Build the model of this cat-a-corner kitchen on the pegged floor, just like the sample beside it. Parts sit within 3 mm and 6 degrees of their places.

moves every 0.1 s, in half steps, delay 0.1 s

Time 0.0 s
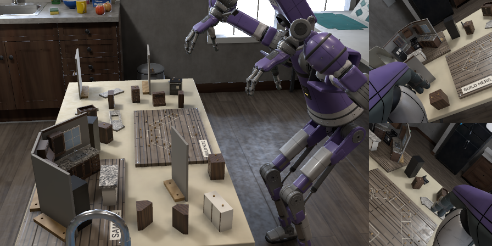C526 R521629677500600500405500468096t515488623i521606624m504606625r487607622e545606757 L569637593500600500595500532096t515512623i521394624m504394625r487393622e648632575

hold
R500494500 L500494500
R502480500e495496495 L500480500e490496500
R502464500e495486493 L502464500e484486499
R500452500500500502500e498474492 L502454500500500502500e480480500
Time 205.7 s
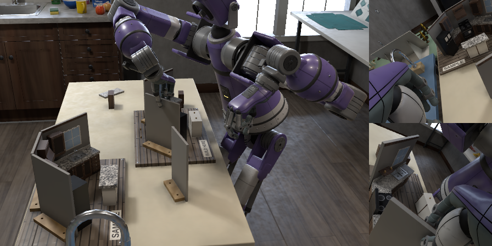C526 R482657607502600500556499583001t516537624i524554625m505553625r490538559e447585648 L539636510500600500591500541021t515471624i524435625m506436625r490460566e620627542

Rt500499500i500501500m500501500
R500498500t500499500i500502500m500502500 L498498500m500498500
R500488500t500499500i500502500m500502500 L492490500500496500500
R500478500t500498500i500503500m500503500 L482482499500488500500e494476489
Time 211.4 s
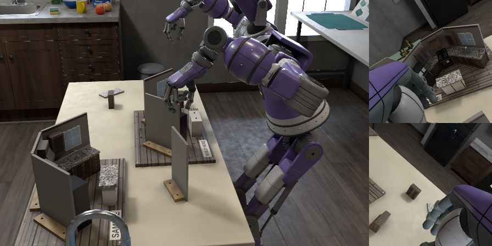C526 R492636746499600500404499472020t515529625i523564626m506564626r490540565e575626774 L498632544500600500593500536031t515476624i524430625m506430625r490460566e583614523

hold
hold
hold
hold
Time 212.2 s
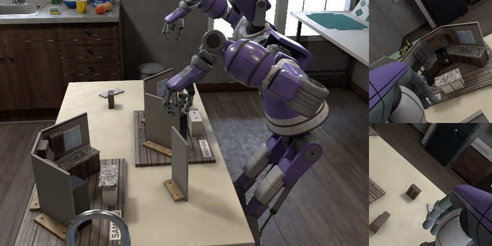C526 R491636746500600500404500472020t515529625i523564626m506564626r490540565e574625774 L498636544500600500593500536031t515476624i524430625m506430625r490460566e585615523

L500566500
L500546500
L500522500
hold
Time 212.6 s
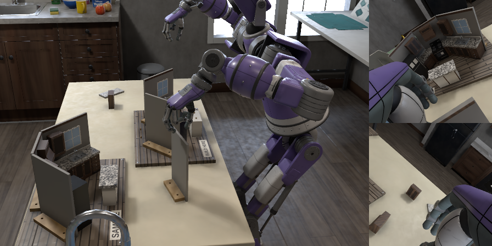C526 R491636746500600500404500472020t515529625i523564626m506564626r490540565e574625774 L498649544500600500593500536031t515476624i524430625m506430625r490460566e589618524

L500500500
hold
L500502500t500497500i500503500m500503500
L500510500t500494500i500505500m500505500
L500520502i500505500m500505500
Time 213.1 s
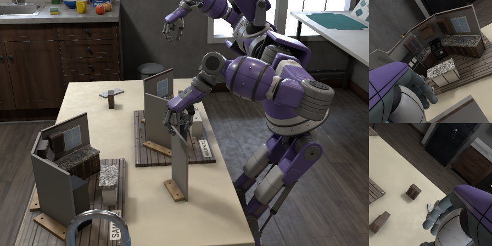C526 R491636746500600500404500472020t515529625i523564626m506564626r490540565e574625774 L498651544500600500593500536029t515475624i524432625m506431625r490460566e589618524

L500532502t500495500i500505500m500505500
L500540500t500496500i500505500m500505500
L500534498t500496500i500505500m500505500
L500526500t500496500i500505500m500505500
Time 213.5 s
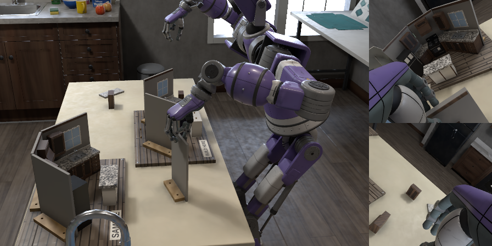C526 R491636746500600500404500472020t515529625i523564626m506564626r490540565e574625774 L498658544500600500593500536016t516469624i524438625m506438625r490460566e591618524

Lt499496500i500505500m500505500
L502502500t499495500i500505500m500505500
Lt500495500i500506500m500505500
L500500500t500495500i500506500m500506500
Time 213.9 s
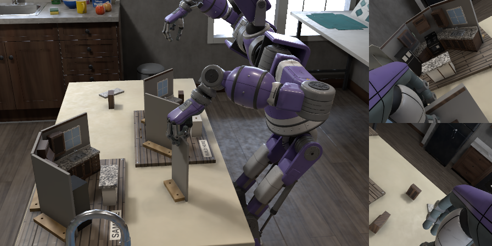C526 R491636746500600500404500472020t515529625i523564626m506564626r490540565e574625774 L498660544500600500593500536006t515464625i524444626m506444626r490460566e591618524

Lt500495499i499503499m500502499
Lt501485494i498506497m500505496r500499498
Lt503476490i497509495m499509494r500500497
Lt503475489i497511495m499511494
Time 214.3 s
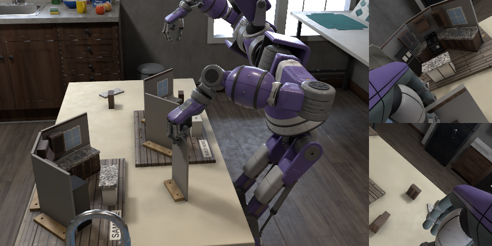C526 R491636746500600500404500472020t515529625i523564626m506564626r490540565e574625774 L498660544500600500593500536003t515463625i524445626m506445625r490460565e591618524

Li497513495m499512494r500500497
Li498513495r500500497
hold
Lr500500497
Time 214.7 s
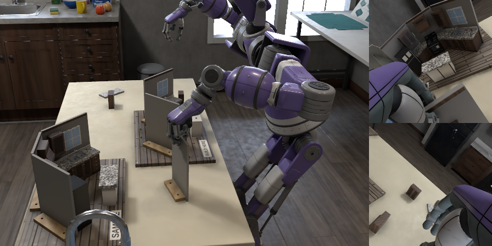C526 R491636746500600500404500472020t515529625i523564626m506564626r490540565e574625774 L498660544500600500593500536002t515462624i523445626m507445625r490460561e591618524

hold
L500494500
L500488500r500499498
L500478500
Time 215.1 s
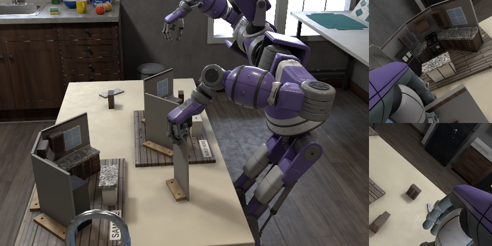C526 R491636746500600500404500472020t515529625i523564626m506564626r490540565e574625774 L498660544500600500593500536002t515462624i524446626m507445625r490460559e591618524

L500472500
L500476500r500499498
L500482500
hold
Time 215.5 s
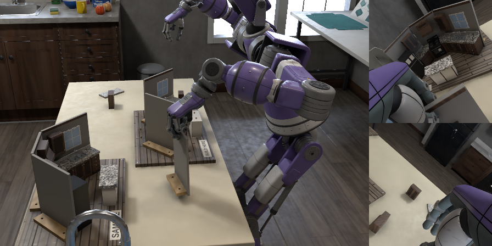C526 R491636746500600500404500472020t515529625i523564626m506564626r490540565e574625774 L498655544500600500593500536002t515462624i524446626m507445625r490458557e591618524

hold
hold
Lr500502501
hold
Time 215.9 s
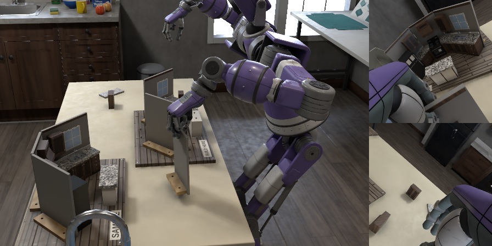C526 R491636746500600500404500472020t515529625i523564626m506564626r490540565e574625774 L498654544500600500593500536002t515462624i524446626m507445625r490458556e590618524

Lr500502501
Lr500502502
Lr500502502
hold
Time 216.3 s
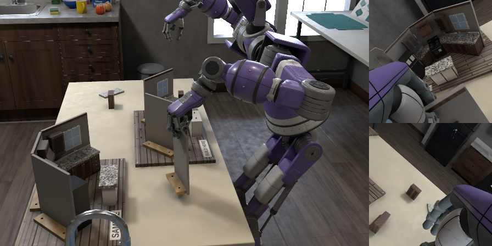C526 R491636746500600500404500472020t515529625i523564626m506564626r490540565e574625774 L498654544500600500593500536002t515462624i524446626m507445625r490461558e590618524

hold
hold
hold
L500490500
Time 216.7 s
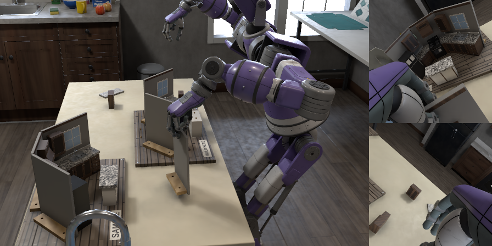C526 R491636746500600500404500472020t515529625i523564626m506564626r490540565e574625774 L498654544500600500593500536002t515462624i524446626m507445625r490462559e590618524

L498478500
L498468502500502500500
L495462507
L486456523500502500500
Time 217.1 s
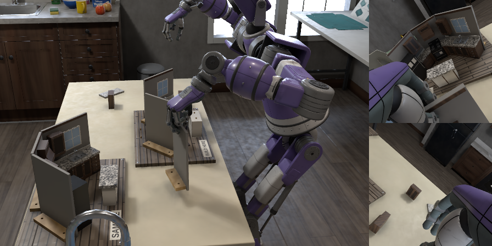C526 R491636746500600500404500472020t515529625i523564626m506564626r490540565e574625774 L498649544500600500593500536002t515462624i524446626m507445625r490462559e589617524

L473456542500502500500
L461466560500504500500
L451478574498506500500
Re500500502 L448488581498506502500e414462508
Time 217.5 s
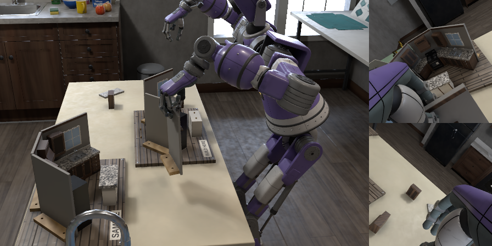C526 R491636746500600500404500472020t515529625i523564626m506564626r490540565e574625774 L491641555500600500594500533002t515462624i524446626m507445625r490462559e579613523

L448488581500506502500
L450486579500506502500
L449488583500506500500
L448490581500506500500
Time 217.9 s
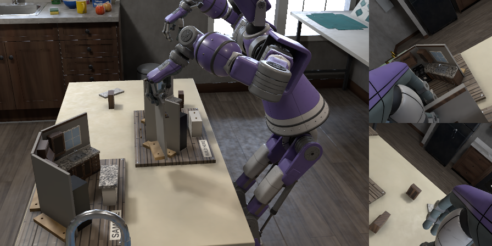C526 R491636746500600500404500472020t515529625i523564626m506564626r490540565e574625774 L480638573499600499596501529002t515462624i524446626m507445625r490462559e559605526

L447488583500506502500
L448488581500506502500e421470546
L450488581500506502500e426470551
L448488581500506502500e429476554
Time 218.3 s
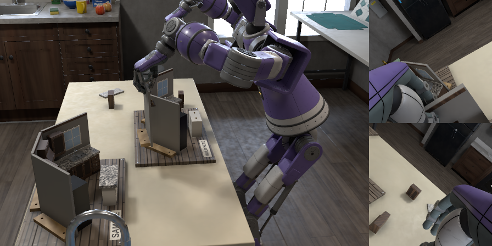C526 R491636746500600500404500472020t515529625i523564626m506564626r490540565e574625774 L469636591499600499597502525002t515462624i524446626m507445625r490462559e540599535

L448490581500506502500e434480557
L449488583500506502500
L452488580500506502500
L459490581500506502500
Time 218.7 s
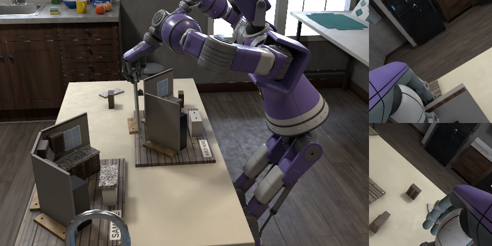C526 R491636746500600500404500472020t515529625i523564626m506564626r490540565e574625774 L457634609498600499598502520002t515462624i524446626m507445625r490462559e525594548

L470498579500506502500
L496510574500506502500e469492549
L523518565500504502500e482490534
L535522554
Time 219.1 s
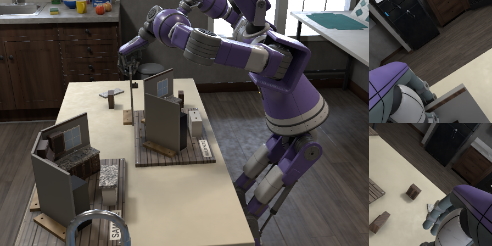C526 R491636746500600500404500472020t515529625i523564626m506564626r490540565e574625774 L454634626497600499599503516002t515462624i524446626m507445625r490462559e515592562

L535526542500502502500
L526524530
L518526519
L510534512
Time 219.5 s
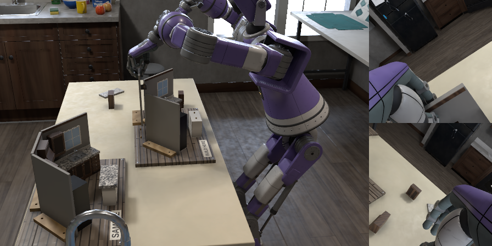C526 R491636746500600500404500472020t515529625i523564626m506564626r490540565e574625774 L460640635496600499599504515002t515462624i524446626m507445625r490462559e512592566

L505540505
L502538500
L500536498
L500528500
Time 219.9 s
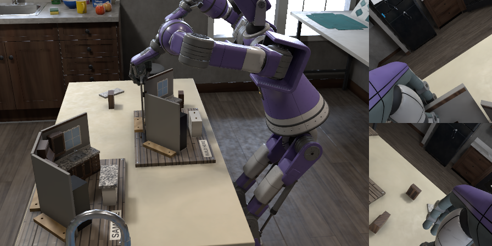C526 R491636746500600500404500472020t515529625i523564626m506564626r490540565e574625774 L461648636496600499599504515002t515462624i524446626m507445625r490462559e511596567

L500520500
hold
L500502500
hold
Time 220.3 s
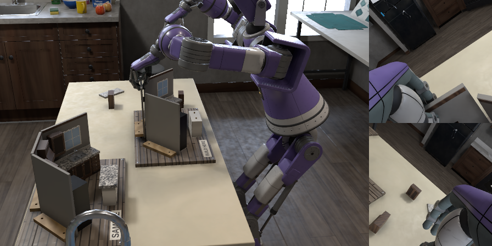C526 R491636746500600500404500472020t515529625i523564626m506564626r490540565e574625774 L461652636496600499599504515002t515462624i524446626m507445625r490462559e510599567

hold
L502500502
L506502501
L509504502
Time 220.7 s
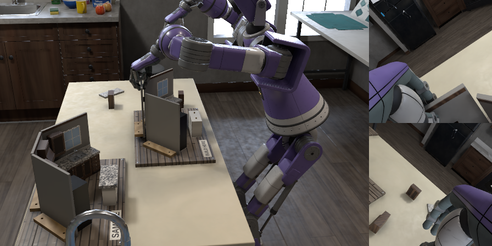C526 R491636746500600500404500472020t515529625i523564626m506564626r490540565e574625774 L462652636496600499599504515002t515462624i524446626m507445625r490462559e510599567

L509504502e500494502
L509504502
L509504502500500502500
L506504501
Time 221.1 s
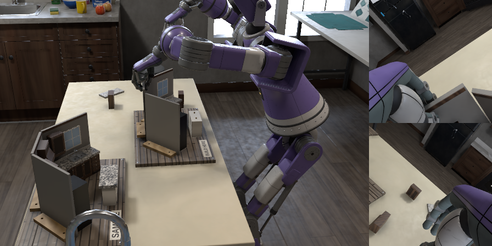C526 R491636746500600500404500472020t515529625i523564626m506564626r490540565e574625774 L464653636496600499599504515002t515462624i524446626m507445625r490462559e510599567

L504508501
L502510500
L500510500
L500510500
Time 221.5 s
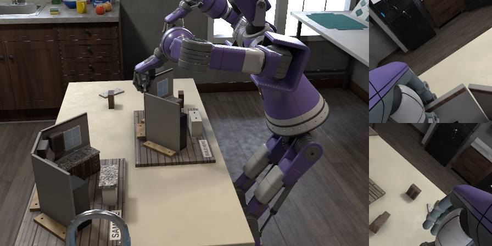C526 R491636746500600500404500472020t515529625i523564626m506564626r490540565e574625774 L464655636495600500599505515002t515462624i524446626m507445625r490462559e510600567

L500510500
L500506500
hold
L500502500
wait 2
Rt500499500i500502500m500500499
Rt500490501i500512502m500492492
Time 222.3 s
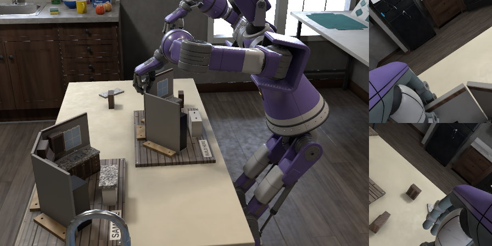C526 R491636746500600500404500472020t515529625i523565626m506564626r490540565e574625774 L464657637495600500599505515001t515461624i524446626m507445625r490462559e509601567

Rt500476502i497527502m499481476
Rt500466499i494534499m500480460
Rt500468497i494529496m500491463
Ri494516496m501499475
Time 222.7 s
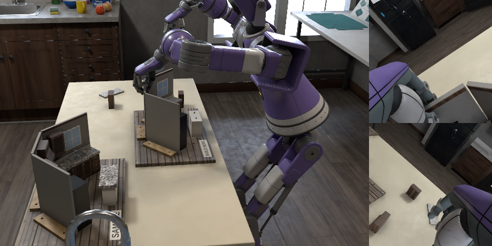C526 R491636746500600500404500472052t515502626i519595627m505543593r490540565e574625774 L464657637495600500599505515001t515461624i524446626m507445625r490462559e509601567

Ri497506498m501500488
Rm500499494
hold
Rt500509501i499495501m500500499 Lt501488496i498506498m499506497
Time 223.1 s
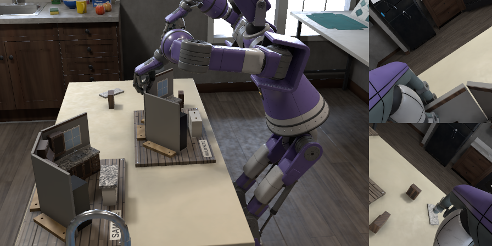C526 R491636746500600500404500472071t515488623i515606624m506543574r490540565e574625774 L464657637495600500599505515001t515461624i524446626m507445625r490462559e509601567

Rt500511501i499489501 Lt500499500i500501500m500501500
Rt500513501i500489501 L500500500t500501500i500499500m500499500
Rt500511500i500488500 Lt500501500i500498500m500498500
R501502494500498500500t500505501i500495501r500501500 L500494500t500501499m500498499
R505506483502494500500t501513500i501487501m500500498r500501498 L500482500t500502500i500497500m500497500
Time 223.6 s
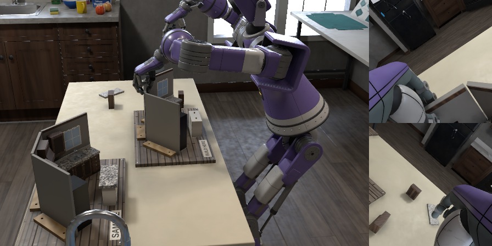C526 R491636746500600500404500472051t515502624i515593625m506543574r490540565e574625774 L464657637495600500599505515006t515464625i524444626m507443626r490462559e509601567

R508518470507482503500t500502500i500498500m500501500r500500501 L500464500t500508500i500492500m500493500r500499503
R513538459511466506500t501510500i501490500m500500499r500500499 L500448498t500507500r500499505
R515558452514452508500t500496499i500503499m500500501r500500502 L506440487t500505500e517462491
R515566450514442510500r500500501e515516495 L515440471500502500500r500499504
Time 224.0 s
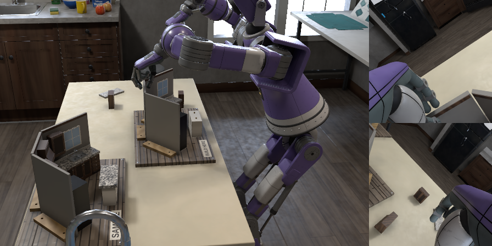C526 R492640740497600505409500458039t515510625i515584626m506544574r490540565e576626774 L464650636495600500599505515018t514470624i524437626m507437625r490461561e510597567

R517570448515438513500e519520494 L526446446500504498500
R518570448515438515500e515516493 L541458419500504498500i500500499r500499502
R518570448514436518500t500499500e517510495 L552468398500506498500
R519570450510436519500e511510494 L556484389500508498500
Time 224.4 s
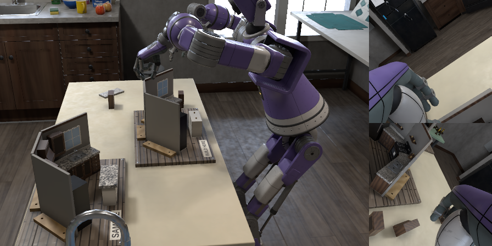C526 R495655729484598513437500423044t515506624i515587625m506544574r490540566e580629773 L470638625495600500599505513021t514471624i524435626m507435626r490460565e520592556

R518568454508438519500e509508496 L556492389500508498500
R514566459505442517500e504506499 L555496392499506496500
R513566463503448516500e498504500 L555500392499506496500
R512564465503454516500e494498503 L554500390500506498500
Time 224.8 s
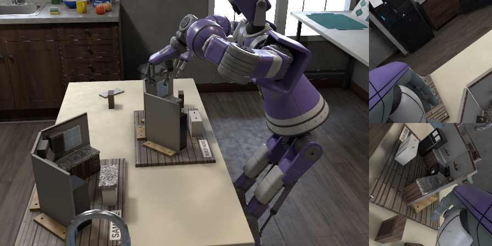C526 R498671719466594507479500402044t515506624i515587625m506544574r490540566e582631772 L482636601497600500600503507021t514471624i524435625m507435626r490460566e542597535

R511556473500468512500e490492502 L556500388500508498500
R505542485499486504500e489486504 L556500388500508498500
R503526495500496500500e489482504 L555500392499506496500
R500512500e496492503 L555500392499506496500
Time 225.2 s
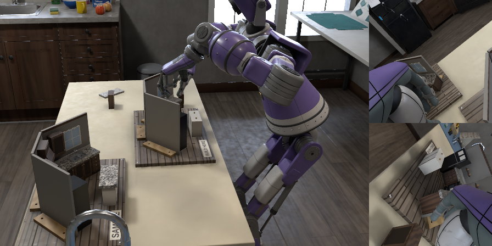C526 R500683712458591498503500400044t515506624i515587625m506544574r490540566e580630773 L494636576497600500600503501021t514471624i524435625m507435626r490460566e571608524

L556500388500506498500
L554500390500506498500
L553500394499506496500
L546500408498506498500
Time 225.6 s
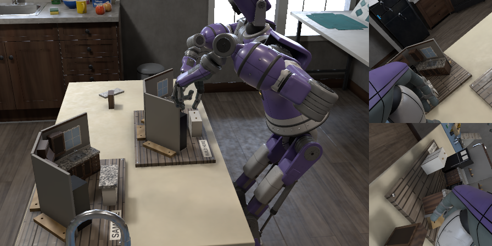C526 R500684712458591498503500400044t515506624i515587625m506544574r490540566e579629773 L506635552499600501600501497021t514471624i524435625m507435626r490460566e594619524

L536500424498504498500
L525500450e516516507
L514500475
L504500491
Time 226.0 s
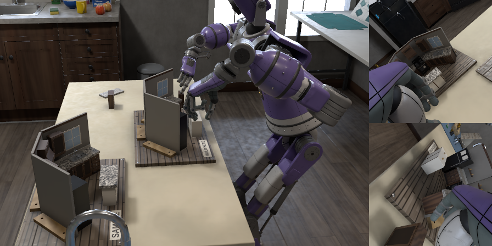C526 R500684712458591498503500400044t515506624i515587625m506544574r490540566e579629773 L515635535500600500600500494021t514471624i524435625m507435626r490460566e602624527

hold
hold
R500508500t500506500i500494500
R500516500e494488503
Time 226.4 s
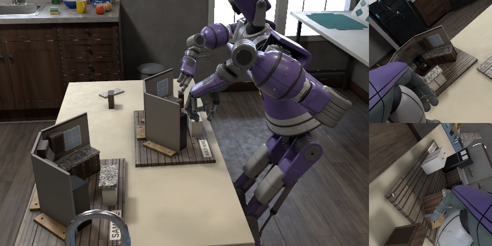C526 R500684712458591498503500400044t515506624i515587625m506544574r490540566e579629773 L515635534500600500600500494021t514471624i524435625m507435626r490460566e603624527

R502526500i500494500e491482504
R502530500t500505500i500495500e485476505
R500528500i500495500
R500520500t500504500i500495500
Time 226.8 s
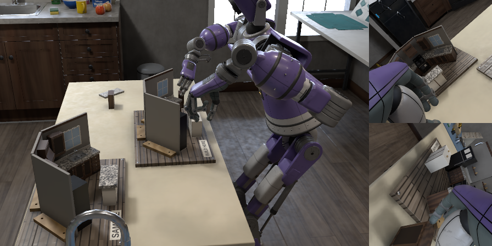C526 R500689712458591499503500400035t515512624i515580625m506544574r490540566e577625774 L515635534500600500600500494021t514471624i524435625m507435626r490460566e603624527

R500510500t500504500i500495500
Rt500504500
Rt500504500i500499500
Ri500496500
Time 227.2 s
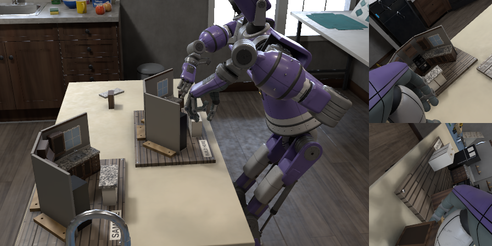C526 R500692712458591499503500400028t515517624i515575625m506544574r490540566e576624774 L515635534500600500600500494021t514471624i524435625m507435626r490460566e603624527

Rt501512499i501488498m500500497r500500497
Rt501519496i502480495
Rt501521496i502480495m500500497r500500497
Rt501522495i502478495m500500497r500500497
Rm500500497r500500497
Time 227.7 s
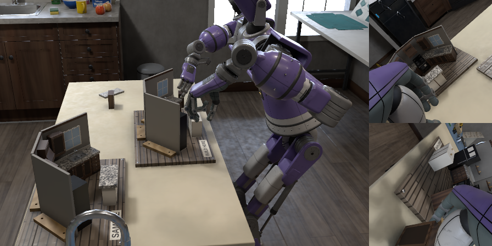C526 R500692712458591499503500400026t515518624i515573625m506544571r490540563e576624774 L515635534500600500600500494021t514471624i524435625m507435626r490460566e603624527

Rm500500497r500500497
R500498500m500500497r500501497
R500492500
R500486500m500500497r500501497
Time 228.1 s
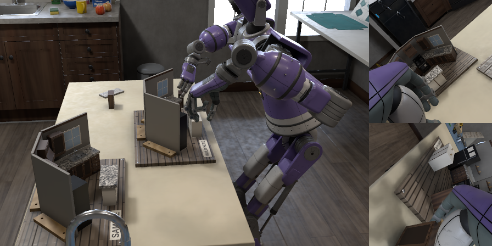C526 R500692712458591499503500400025t515518624i514573625m506544567r490541559e576624774 L515635534500600500600500494021t514471624i524435625m507435626r490460566e603624527

R500476500
R500468500m500500497r500501498
R500472500
R500482500
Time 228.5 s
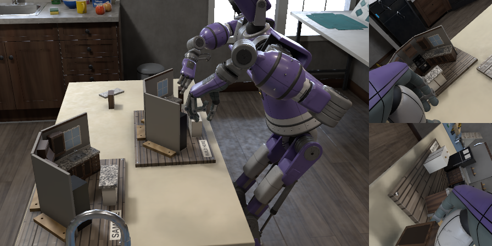C526 R500686712458591499503500400025t515518624i514573625m506544564r490542557e578624774 L515635534500600500600500494021t514471624i524435625m507435626r490460566e603624527

R500490500i504478494m500501499r500501499
hold
hold
hold
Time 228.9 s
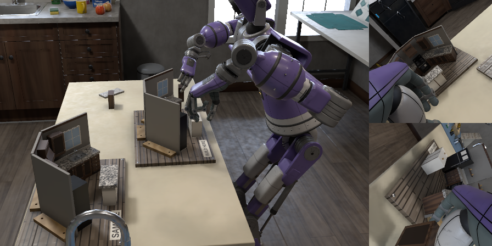C526 R500684712458591499503500400026t515518624i516573625m506545563r490543556e578624774 L515635534500600500600500494021t514471624i524435625m507435626r490460566e603624527

R498484500
R496464499500502500500
R480438500500508500500
R461416499500514500500
